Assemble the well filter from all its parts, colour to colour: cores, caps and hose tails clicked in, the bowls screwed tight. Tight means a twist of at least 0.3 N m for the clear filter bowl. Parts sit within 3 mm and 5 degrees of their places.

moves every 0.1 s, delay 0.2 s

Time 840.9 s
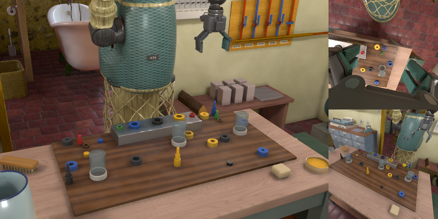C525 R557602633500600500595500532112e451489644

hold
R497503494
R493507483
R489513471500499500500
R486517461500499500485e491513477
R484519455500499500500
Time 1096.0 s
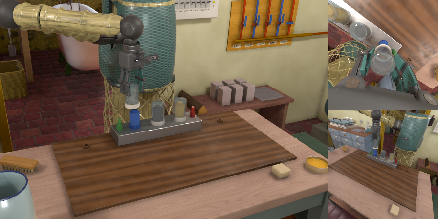C525 R477626573500600499427500432052e359564602

R503520498
R500522501e499510497
R500522501e499512497
R501522500e500510497
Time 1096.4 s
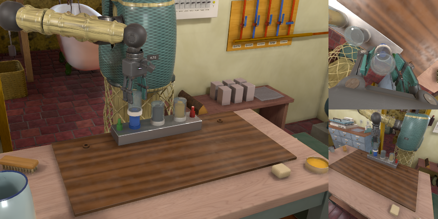C525 R479634572500600499426500432052e361567600

R501521500e500508497
R500517501e500506498
R500513501e501506498
R500507501
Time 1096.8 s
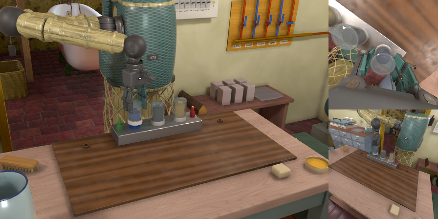C525 R479643572500600499426500432052e362571599

hold
hold
R500502501
R500499500
R500498500
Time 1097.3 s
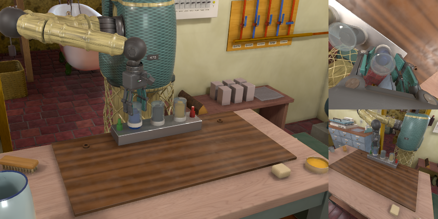C525 R479643572500600499426500432052e362571598

hold
hold
hold
R501501501
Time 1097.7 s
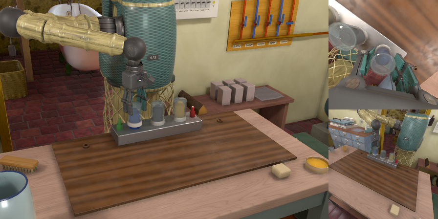C525 R479643572501600499426500432052e362571599

R501502501
hold
R500502501
R500503501
R500505501
hold
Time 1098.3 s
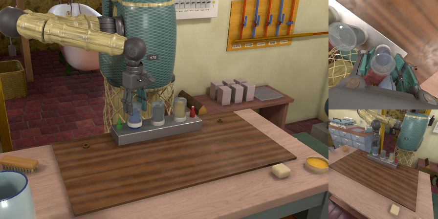C525 R479643572500600499426500432052e362571599

hold
R500502501
R500499501
R500498501
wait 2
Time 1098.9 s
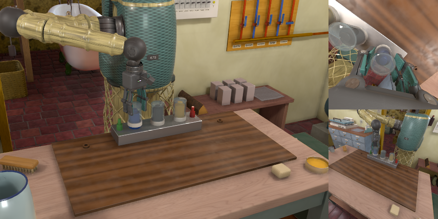C525 R479643572501600499426500432052e361571599

hold
R501501500
R501502500
R500502501
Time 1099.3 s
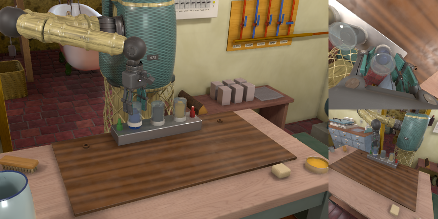C525 R479643572501600499426500432052e362571599

hold
R500502501
R501503501
hold
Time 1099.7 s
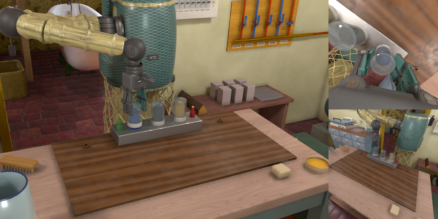C525 R479644572501600499426500432052e362571599

hold
R501501501500512500500e501503499
R501501501500526500500
R501501501500539500500
R501501501500547500500e500495501
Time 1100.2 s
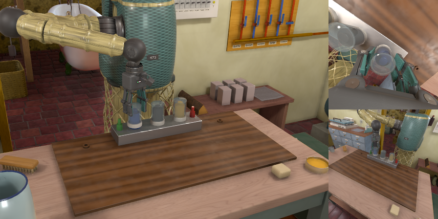C525 R478644572500600499415500448052e362571599

R501501501500550500500
R501501501500551500500e502496500
R502501501500551499500
R502501501500551499500e501494501
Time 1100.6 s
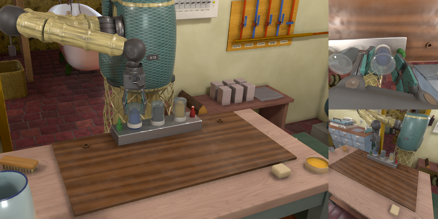C525 R478644572500600499400500509052e362568599

R502501501500552499500
R502501501500552499500e501495501
R502501500500551499500
R503501500500551499500e501495501
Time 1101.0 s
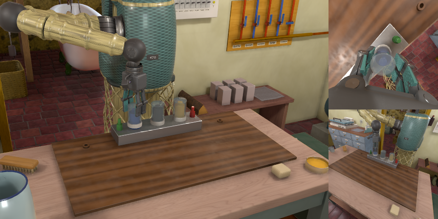C525 R478644572500600499436500577052e363565600

R503501500500551499500
R503501500500551499500e501495501
R503501499499552499500
R503501499499552499500e502494501
